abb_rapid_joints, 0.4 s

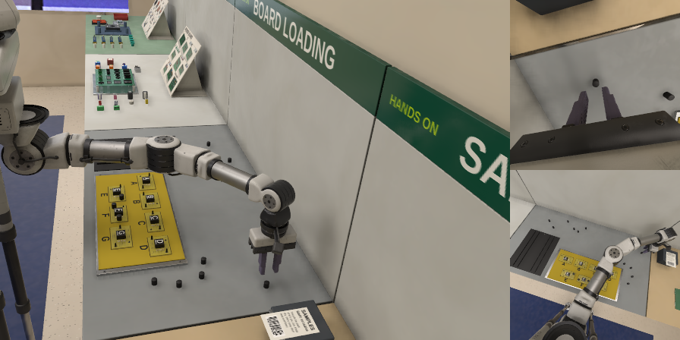R joints 9 91 87 48 91 93 33, 815 -374 911, 0 0 -100, -100 1 0, 27. Torso joints 631. Base. Camera 410 -1251 1729, 32 82 -48, 95 -32 9
MoveAbsJ [8.9,90.9,87.4,48.3,91.3,92.5,33.5], vmax, fine, tool0;
g_MoveTo 26.8;
Set_torso [631.3];
Set_base [0.0,0.0,0.0];

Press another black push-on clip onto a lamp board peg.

MoveAbsJ [9.6,88.0,88.9,48.1,92.6,89.4,33.3], vmax, fine, tool0;
Set_base [0.0,0.2,0.0];
